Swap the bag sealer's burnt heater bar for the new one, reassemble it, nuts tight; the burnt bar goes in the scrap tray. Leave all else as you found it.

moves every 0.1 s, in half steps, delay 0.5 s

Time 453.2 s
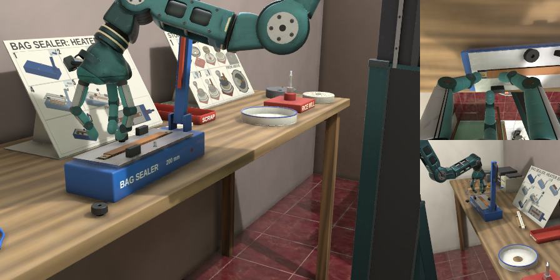C515 R452554468500600500590500544038t500473652i523513652m476514652e532506466

R502500548500536500500
R503502542500530500500
R501502530502522500500
R501502518502512500500
hold
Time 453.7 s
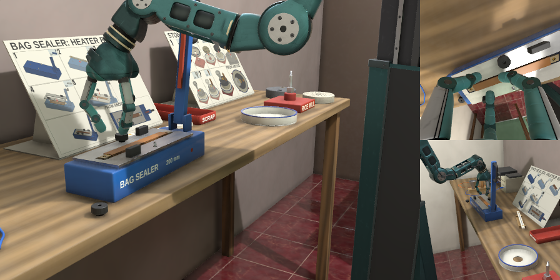C515 R453554482500600500599500512038t500473652i523513652m476514652e533507468

R500500500500502500500
hold
hold
hold
hold
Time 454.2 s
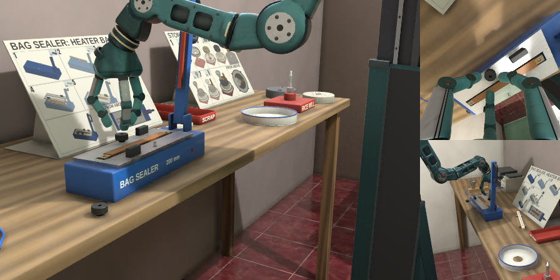C515 R453554491500600500599500489038t500473652i523513652m476514652e533506470

R500516500
R500530500500504502500t500503500i499499500m502499500
R502534500t500508500i494496500m507496500
R500528500t500502499i498499499m503498499
R500518500t500511496i486492494m514492494
Rt500504500i498499500m503498500
